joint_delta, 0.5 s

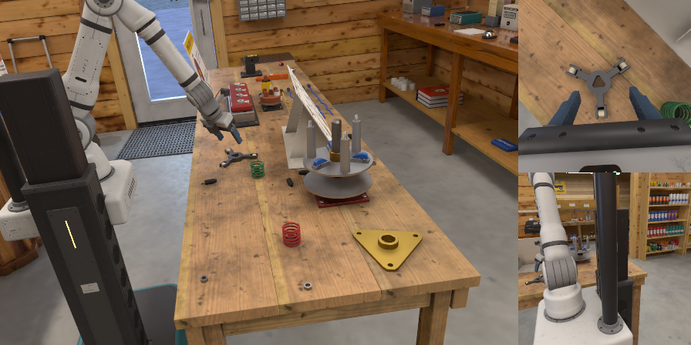R joints 85 22 130 75 20 68, 173 -468 100, 36 -34 -87, -68 -73 1, 74. Torso joints 473. Base. Camera -1196 -435 638, 89 -8 -45, -14 -99 -9

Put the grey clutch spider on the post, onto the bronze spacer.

R501500500500501499500 B528500501
